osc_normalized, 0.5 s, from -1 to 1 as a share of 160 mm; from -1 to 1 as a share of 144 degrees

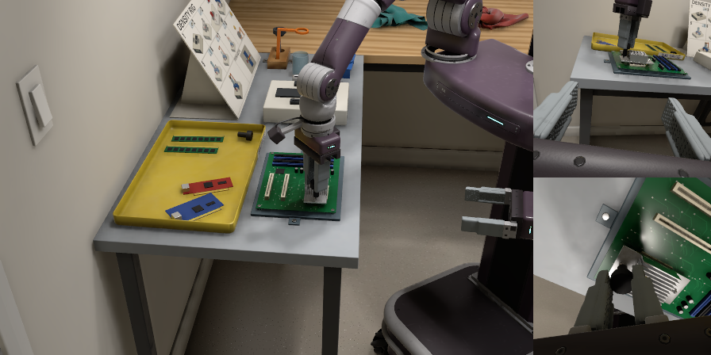R 525 -31 876, 0 0 -100, 7 -100 0, 24. L 315 194 874, 70 -71 -7, -71 -70 -2, 94. Base. Camera 1089 895 1609, -36 -75 -55, -89 46 -3

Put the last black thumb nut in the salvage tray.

[0.049, -0.370, 0.219, -0.025, -0.074, -0.064, 1.00, 0.000, 0.000, 0.000, 0.000, 0.000, 0.000, -1.00, 0.000, 0.000, 0.000]
